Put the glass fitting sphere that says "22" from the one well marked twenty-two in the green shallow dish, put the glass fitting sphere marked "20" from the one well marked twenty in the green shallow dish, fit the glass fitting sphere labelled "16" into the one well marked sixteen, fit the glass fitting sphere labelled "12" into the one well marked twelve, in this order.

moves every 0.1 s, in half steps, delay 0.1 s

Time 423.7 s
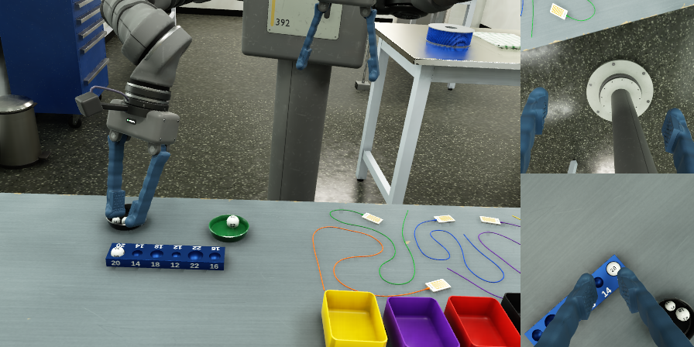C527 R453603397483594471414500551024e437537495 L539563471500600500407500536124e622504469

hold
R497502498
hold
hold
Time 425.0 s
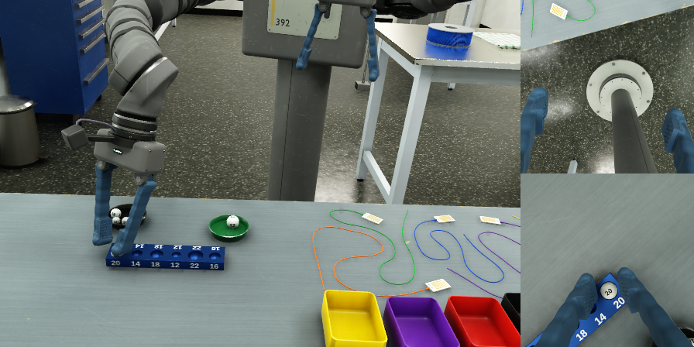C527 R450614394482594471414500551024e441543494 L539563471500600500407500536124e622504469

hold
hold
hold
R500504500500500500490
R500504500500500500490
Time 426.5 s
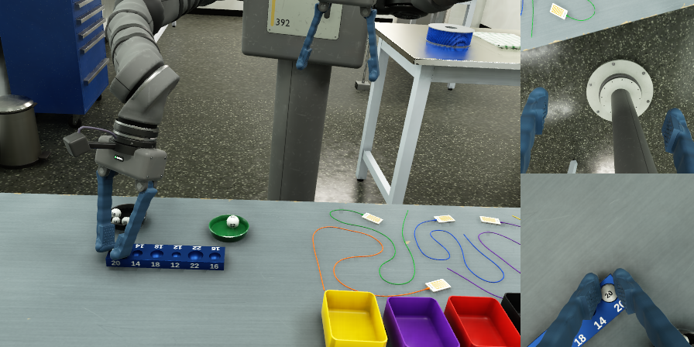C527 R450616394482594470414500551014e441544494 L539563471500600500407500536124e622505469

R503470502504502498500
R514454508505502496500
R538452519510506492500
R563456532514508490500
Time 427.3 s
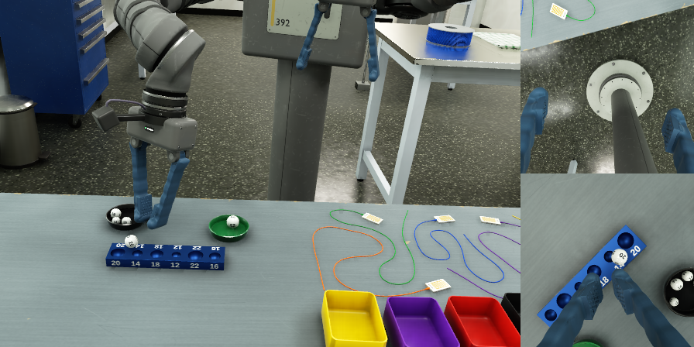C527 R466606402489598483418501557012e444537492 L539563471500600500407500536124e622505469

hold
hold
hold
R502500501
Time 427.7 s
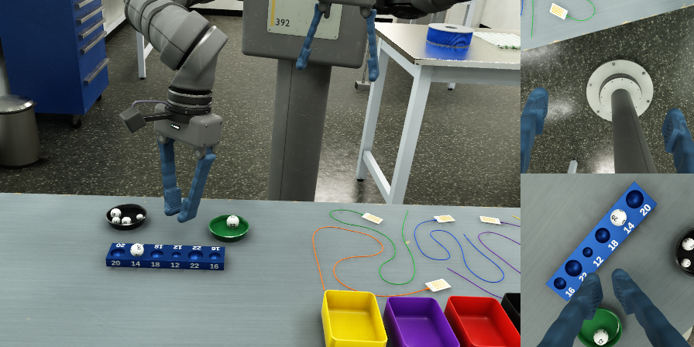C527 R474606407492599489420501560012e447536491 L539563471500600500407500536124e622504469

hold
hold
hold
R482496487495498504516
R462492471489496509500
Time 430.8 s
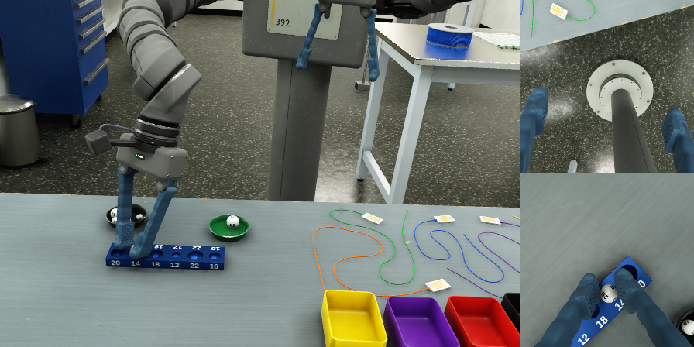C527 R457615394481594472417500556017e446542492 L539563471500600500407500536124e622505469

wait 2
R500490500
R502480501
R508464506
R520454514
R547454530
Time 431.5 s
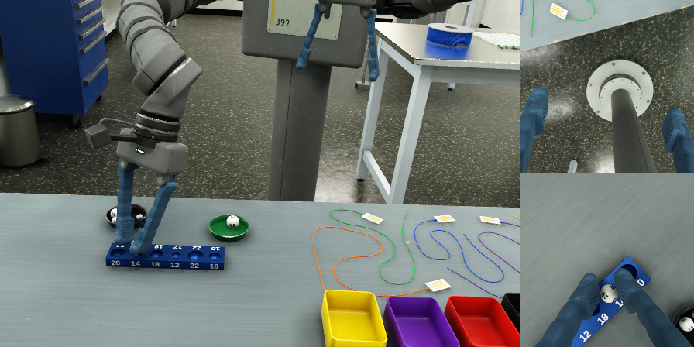C527 R458612395481594472417500556017e445541492 L539563471500600500407500536124e622505469

R573462546e477478506
R597480560
R607492567
R608506568
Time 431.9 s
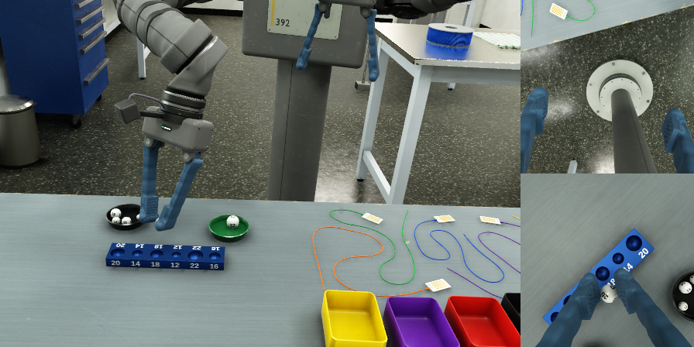C527 R468605401481594471417500556017e441537493 L539563471500600500407500536124e622505469

R601516565
R583522553
R559524538
R534518521
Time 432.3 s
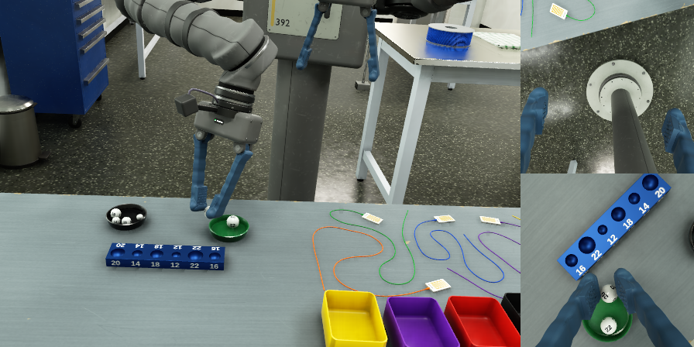C527 R485607412481594471417500556017e443536493 L539563471500600500407500536124e622505469

hold
hold
hold
R500500500
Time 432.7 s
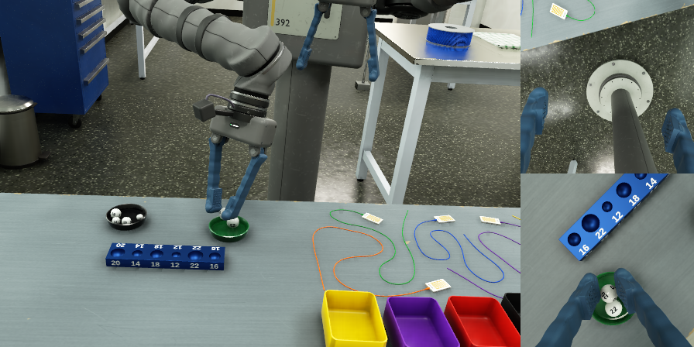C527 R490609415481594472417500556017e444537492 L539563471500600500407500536124e622505469

hold
R500508500
R500520500
R503530500
R503534500
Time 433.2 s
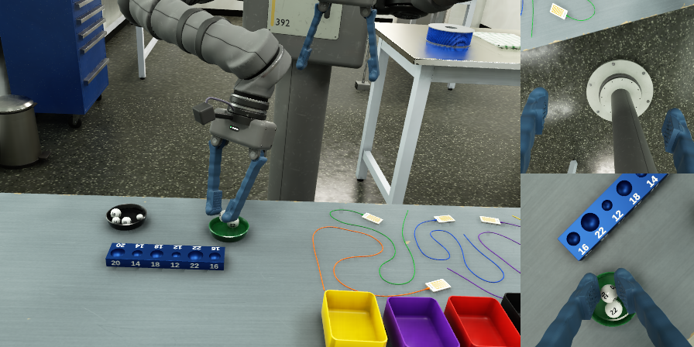C527 R490611415481594472417500556017e444538492 L539563471500600500407500536124e622504469

R502532501
R500524500
R500516500498500499510
R500508500500500500507
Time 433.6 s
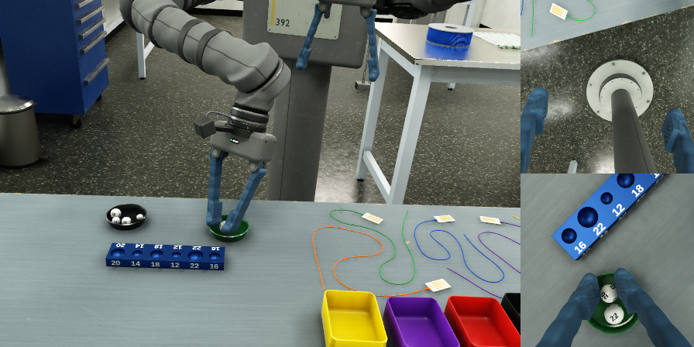C527 R490616415481594472417500556017e445541492 L539563471500600500407500536124e622504469

Re499510502
hold
hold
hold
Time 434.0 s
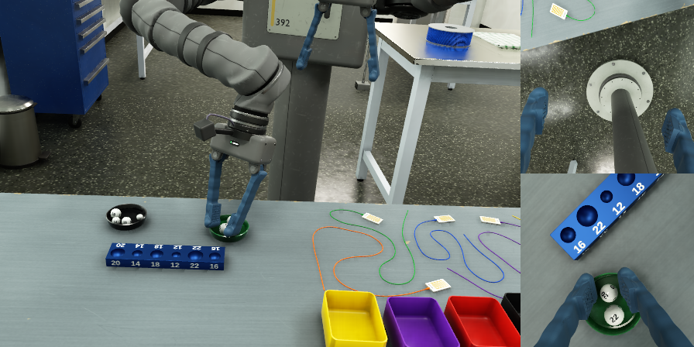C527 R490617415481594472417500556024e445542493 L539563471500600500407500536124e622504469

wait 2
R500486500
R497470500500500497492
R484456501501506488500
R467452506505512479500
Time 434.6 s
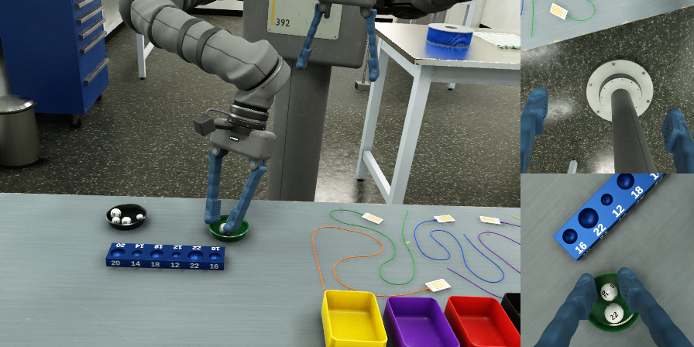C527 R490614415482594472417501556023e444541493 L539563471500600500407500536124e622505469

R445456508507520469500
R432464511509522462500
R423474512510524458500
R419480512509524455500
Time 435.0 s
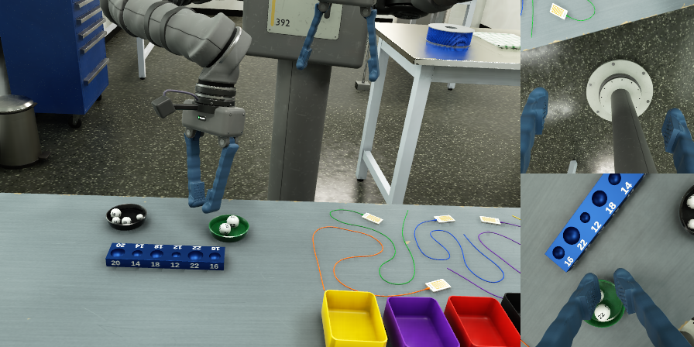C527 R481607416496597477425512565016e434539497 L539563471500600500407500536124e622505469

R418484513509524455500
R416486512508524457500
R416490512510524458500
R416492512510524458500e447534548
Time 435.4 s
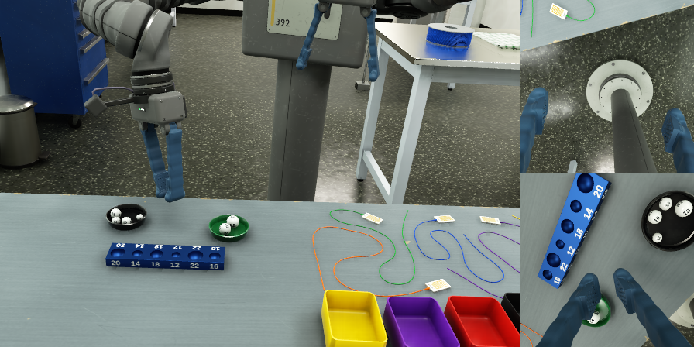C527 R467604419518596481440526576016e420543505 L539563471500600500407500536124e623505469

R416494512511524456500
R416496512509524455500
R416498512508524457500
R416500512508524457500
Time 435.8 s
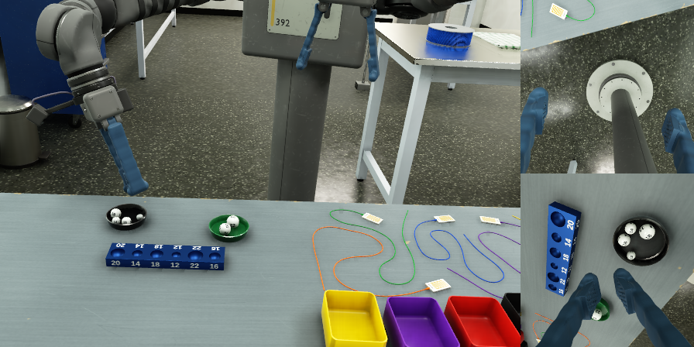C527 R452603421540590483459534585016e412548513 L539563471500600500407500536124e622505469

R417502510509522460500
R423506509507522461500
R440510509507518469500
R457514506504514476500
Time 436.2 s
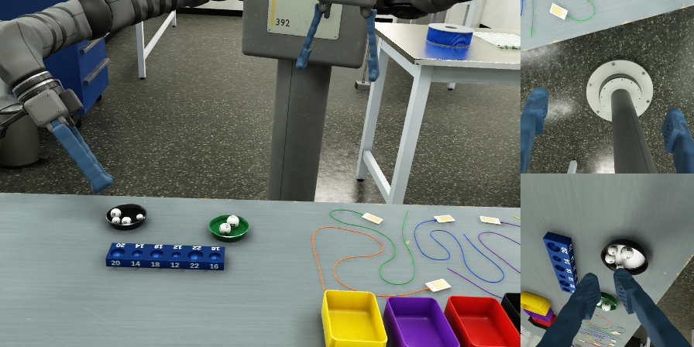C527 R439603422558579480480537591016e408552518 L539563471500600500407500536124e622505469

R476510503503508485500
hold
hold
hold
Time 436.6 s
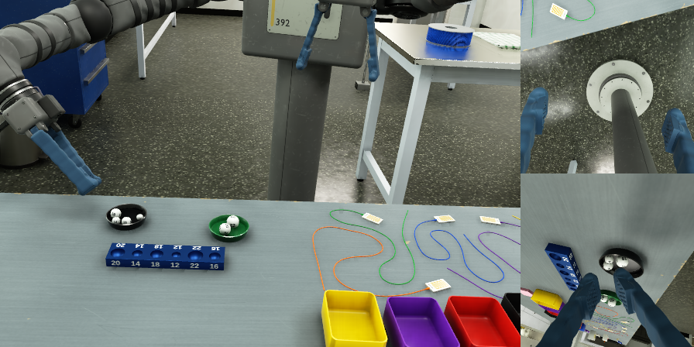C527 R434605423564574479488537592016e408554519 L539563471500600500407500536124e622505469

hold
R519506497
R541514494
R565522491
R573526490
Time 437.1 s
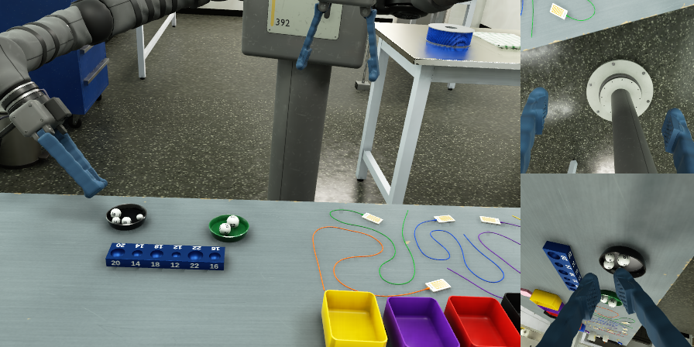C527 R438606422563574479487537592016e408555519 L539563471500600500407500536124e622504469

R572530492
R562532492
R541536494
R519534497
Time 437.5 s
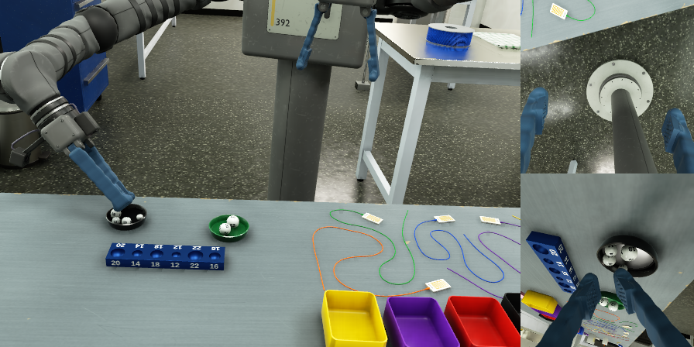C527 R450611421563574479487537592016e410559518 L539563471500600500407500536124e622504469

R508530499
R503522500
R500512500
hold
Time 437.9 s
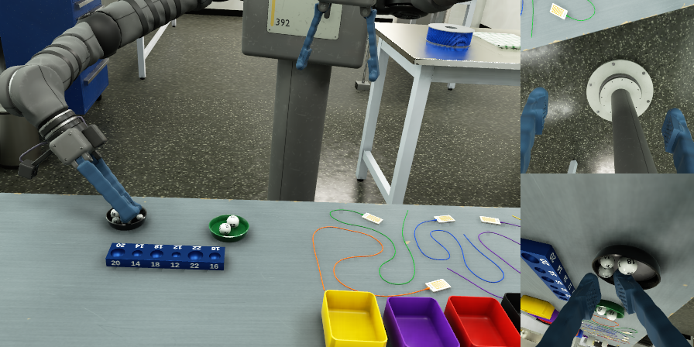C527 R452616421564574479487537592016e412562518 L539563471500600500407500536124e622504469

hold
R500500500500500500493
hold
hold
hold
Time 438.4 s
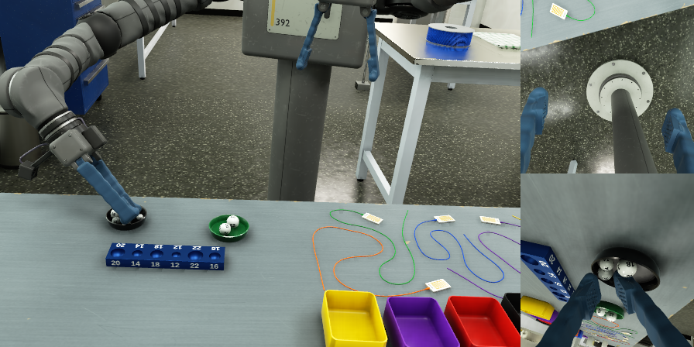C527 R451616421564574479487537592013e412562518 L539563471500600500407500536124e622504469

hold
hold
R500492500
R500482500
R504468498502504501500
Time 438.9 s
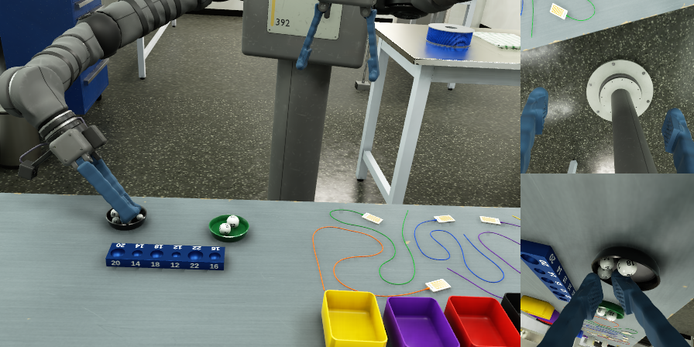C527 R452616421564574479487537592009e412562518 L539563471500600500407500536124e622505469

R510458492504510501500
R514464490504512501500
R510480492504508501500
hold
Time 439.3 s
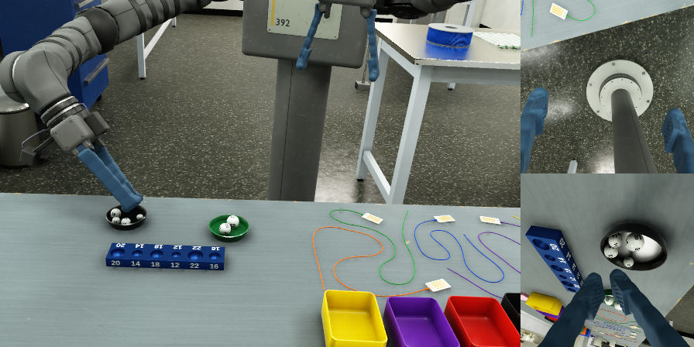C527 R453610420562575477492535593008e411560518 L539563471500600500407500536124e622505469

hold
hold
R498500499502506501511
R498498499502514504500
R496496499505524506500
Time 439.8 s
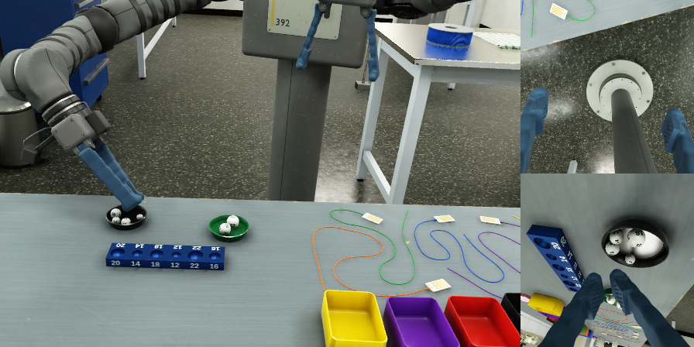C527 R453609419562575477493534594008e411559518 L539563471500600500407500536124e622505469

R494496498508532510500
R492496497509540511500
R494496498509542511500
R491494499509544511500
